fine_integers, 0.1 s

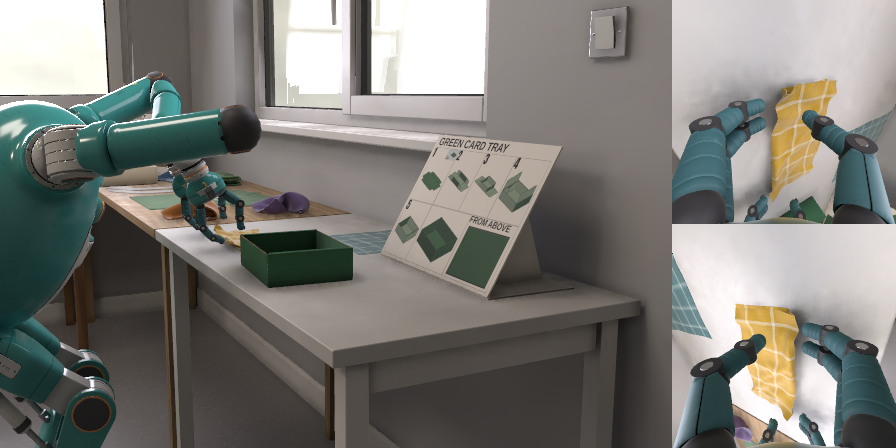R 448 -74 44, 46 1 -89, -89 0 -46, 40, tips 0 -29 146, 12 28 146, -12 28 146. L 451 112 41, 48 0 -88, 88 0 48, 40, tips 0 29 145, 12 -28 146, -12 -28 146. Base. Camera 26 -1835 365, 36 92 -17, 93 -37 -1
44847,-7400,4433,-19516,19474,-4743,3969,0,-2900,14555,1152,2770,14648,-1151,2789,14640,45091,11180,4124,19430,19365,5001,4010,0,2921,14537,1152,-2805,14643,-1152,-2793,14638,0,0,0

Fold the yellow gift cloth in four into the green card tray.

44144,-7304,6116,-19518,19831,-4520,4029,0,-2960,14548,1151,2812,14642,-1151,2817,14655,44339,11222,5955,19786,19336,4849,4078,0,2957,14526,1151,-2844,14636,-1152,-2831,14632,-3,-12,0
